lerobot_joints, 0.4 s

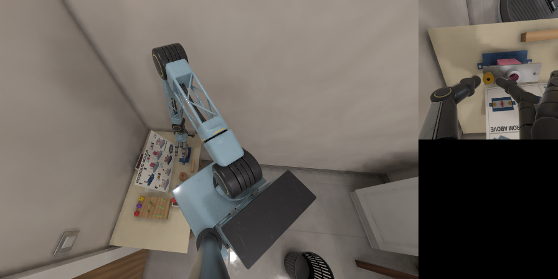R joints 4 66 4 112 -49 4 -86, 595 1 119, 0 1 -100, -68 73 1, 31, tips 0 -28 175, 30 125 157, 0 26 178, -30 125 157. Torso joints 846. Base. Camera -6 164 1181, 41 -29 -86, -58 -82 0
{"j1.pos": 3.7, "j2.pos": 65.6, "j3.pos": 4.0, "j4.pos": 111.9, "j5.pos": -48.8, "j6.pos": 4.2, "j7.pos": -86.1, "grip.pos": 20, "thumb_x.pos": 0.0, "thumb_y.pos": -28.2, "thumb_z.pos": 175.4, "index_x.pos": 30.3, "index_y.pos": 124.7, "index_z.pos": 157.0, "middle_x.pos": 0.0, "middle_y.pos": 26.2, "middle_z.pos": 177.9, "ring_x.pos": -30.3, "ring_y.pos": 125.0, "ring_z.pos": 156.6, "t1.pos": 846.3, "forward.pos": 0.0, "left.pos": 0.0, "turn_left.pos": 0.0}

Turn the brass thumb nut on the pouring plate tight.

{"j1.pos": 6.3, "j2.pos": 65.9, "j3.pos": 6.8, "j4.pos": 111.8, "j5.pos": -63.9, "j6.pos": 6.4, "j7.pos": -113.6, "grip.pos": 20, "thumb_x.pos": 0.0, "thumb_y.pos": -27.6, "thumb_z.pos": 175.3, "index_x.pos": 30.3, "index_y.pos": 123.9, "index_z.pos": 157.3, "middle_x.pos": 0.0, "middle_y.pos": 26.3, "middle_z.pos": 177.9, "ring_x.pos": -30.3, "ring_y.pos": 125.3, "ring_z.pos": 156.8, "t1.pos": 846.5, "forward.pos": 0.2, "left.pos": 0.0, "turn_left.pos": 0.0}
